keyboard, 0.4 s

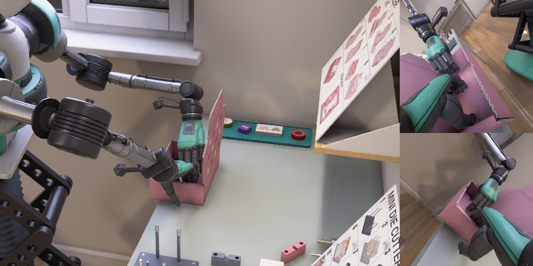R -40 877 1250, 25 96 10, 16 -15 98, 41, tips 13 20 123, 21 76 126, 3 74 125, -13 72 122, -28 69 109. L -12 886 1401, 17 99 -4, 17 1 99, 63, tips 12 -11 124, 20 -91 125, 4 -87 125, -12 -87 122, -27 -88 110. Base. Camera 1704, 1 48 88, 100 -2 0

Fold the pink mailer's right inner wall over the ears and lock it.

R> a1 r3 s7 x15
